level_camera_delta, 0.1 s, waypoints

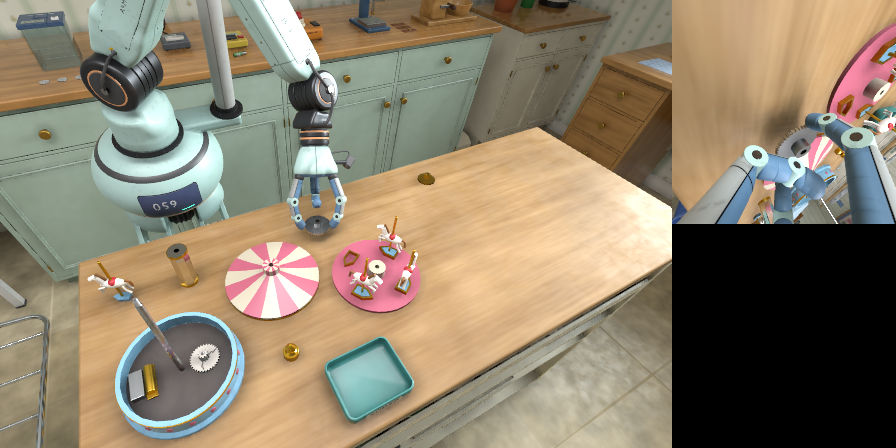R -23 522 525, 4 83 -55, 10 -55 -83, 50, tips 0 28 102, 32 16 150, -31 16 150. Base. Camera 548, 2 71 70, 100 -3 0

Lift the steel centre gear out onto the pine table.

R500516500500500500486t500499499i494498499m506498499 B500500500
